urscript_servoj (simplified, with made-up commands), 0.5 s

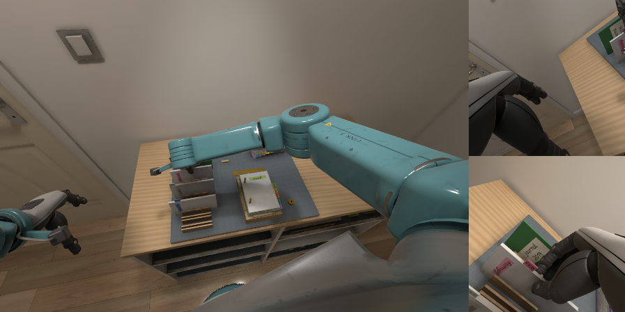R joints 73 13 -97 81 32 -75 94, 540 -43 121, -1 0 -100, 98 -22 0, 9, tips 15 35 125, 24 58 125, 6 58 126. L joints 15 32 -14 138 21 -102 33, 400 237 236, 0 0 -100, -100 0 0, 96, tips 15 12 123, 21 -106 124, 4 -106 125. Torso joints 372. Base. Head -23 50. Camera 118 -30 663, 59 -25 -77, -39 -92 0
right: servoj([1.2680, 0.2243, -1.6926, 1.4081, 0.5612, -1.3101, 1.6431])
right: rq_move(232)
right: set_thumb([0.015, 0.035, 0.125])
right: set_index([0.024, 0.058, 0.125])
right: set_middle([0.006, 0.058, 0.126])
left: servoj([0.2680, 0.5547, -0.2410, 2.4165, 0.3713, -1.7854, 0.5723])
left: rq_move(0)
left: set_thumb([0.015, 0.012, 0.123])
left: set_index([0.021, -0.106, 0.124])
left: set_middle([0.004, -0.106, 0.125])
set_torso([0.372])
set_base([0.000, 0.000, 0.0000])
set_head([-0.4050, 0.8799])

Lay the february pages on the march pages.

right: rq_move(255)
right: set_thumb([0.015, 0.039, 0.125])
right: set_index([0.024, 0.052, 0.125])
right: set_middle([0.006, 0.054, 0.125])
set_base([0.000, 0.000, -0.0001])
set_head([-0.4035, 0.8803])
